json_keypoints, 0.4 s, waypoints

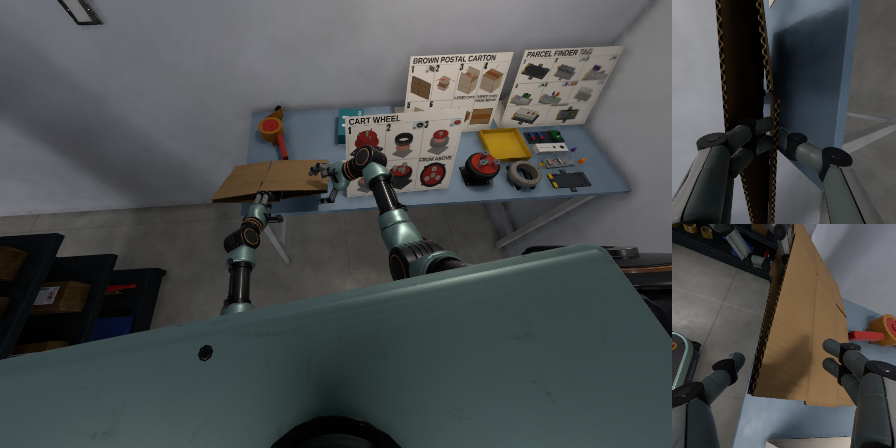R 585 -39 135, 25 64 -72, 92 6 38, 86, tips 0 -52 145, 12 50 147, -12 51 146. L 580 139 100, 82 -23 -52, -51 9 -85, 0, tips 0 -2 140, 12 -18 145, -12 -18 146. Base. Camera 113 -12 814, 42 -8 -90, -19 -98 0
{"right": {"points": [554.9, -116.2, 221.4, 536.7, -41.9, 114.9, 634.2, -35.9, 154.8], "thumb": [0.0, -52.1, 145.0], "index": [11.5, 50.0, 146.6], "middle": [-11.5, 51.1, 146.4]}, "left": {"points": [481.6, 166.5, 162.5, 575.1, 139.5, 91.6, 585.4, 137.7, 108.6], "thumb": [0.0, -1.9, 140.5], "index": [11.5, -17.5, 145.0], "middle": [-11.5, -17.7, 145.6]}, "base": [0.0, 0.0, 0.000]}

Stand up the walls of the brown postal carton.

{"right": {"points": [511.1, -133.3, 245.9, 494.5, -54.3, 142.7, 592.5, -53.1, 181.8], "thumb": [0.0, -52.7, 145.0], "index": [11.5, 50.2, 146.9], "middle": [-11.5, 50.7, 146.4]}, "left": {"points": [482.5, 166.4, 162.5, 575.5, 139.3, 91.0, 585.9, 137.4, 108.0], "thumb": [0.0, -16.7, 131.0], "index": [11.5, -0.6, 138.2], "middle": [-11.5, 0.1, 138.5]}}
